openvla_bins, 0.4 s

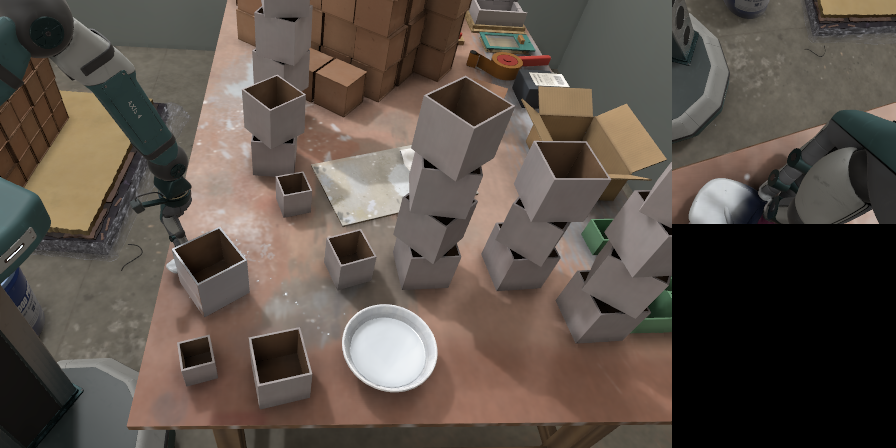R -341 60 1129, 28 92 28, -50 -11 86, 0, tips 12 37 124, 23 45 124, 5 49 126. Base. Camera 1709, 8 -67 -74

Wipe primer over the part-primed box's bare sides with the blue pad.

142 72 88 129 127 126 0 128 128 128 128 128 128 128 128 128 128 128 128
